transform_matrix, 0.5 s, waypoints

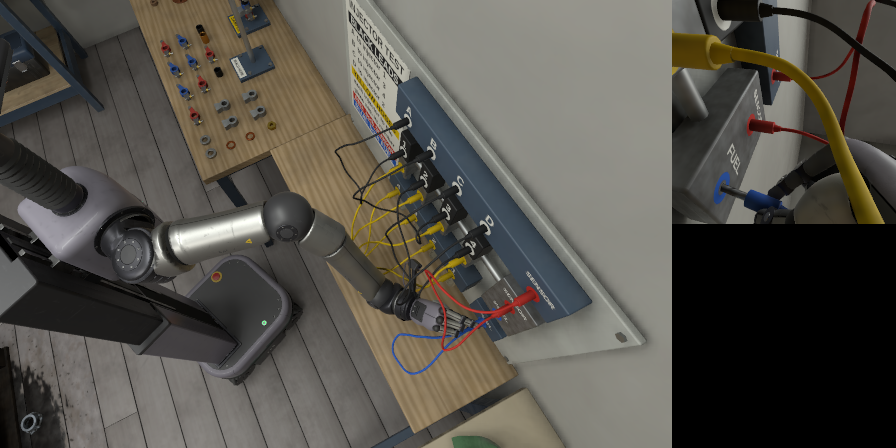R 384 -693 1045, 39 -91 -11, -27 -23 93, 3, tips 12 28 105, 13 49 106, 6 38 53, -8 36 48. Base. Camera 174 -617 1819, 24 31 -92, 66 -75 -8
matrix: 0.879 -0.273 0.392 0.384 0.335 -0.232 -0.913 -0.693 0.340 0.934 -0.113 1.045; gripper: 0.003; thumb: 0.012 0.028 0.105; index: 0.013 0.049 0.106; middle: 0.006 0.038 0.053; ring: -0.008 0.036 0.048
base: 0.000 0.000 0.000

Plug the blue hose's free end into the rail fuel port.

matrix: 0.907 -0.131 0.401 0.391 0.382 -0.152 -0.912 -0.698 0.180 0.980 -0.088 1.047; gripper: 0.000; thumb: 0.014 0.047 0.099; index: 0.016 0.032 0.100; middle: 0.006 0.038 0.052; ring: -0.008 0.036 0.047
